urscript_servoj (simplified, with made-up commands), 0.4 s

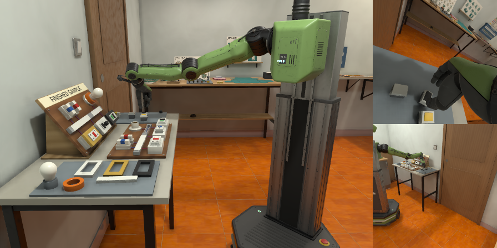R joints 44 52 36 -109 109, 355 -688 882, 0 1 -100, -91 -41 0, 36, tips 15 21 124, 23 73 126, 7 73 125, -10 40 66. Torso joints 669. Base. Camera 1182 517 1200, -66 -69 -28, -72 69 -1
servoj([0.7734, 0.9128, 0.6349, -1.8961, 1.8976])
rq_move(158)
set_thumb([0.015, 0.021, 0.124])
set_index([0.023, 0.073, 0.126])
set_middle([0.007, 0.073, 0.125])
set_ring([-0.010, 0.040, 0.066])
set_torso([0.669])
set_base([0.000, 0.000, 0.0000])

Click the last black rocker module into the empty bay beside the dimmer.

servoj([0.7526, 0.8781, 0.5643, -1.8076, 1.9404])
rq_move(156)
set_index([0.023, 0.072, 0.126])
set_middle([0.007, 0.072, 0.125])
set_ring([-0.010, 0.041, 0.065])
set_base([0.000, 0.000, 0.0007])
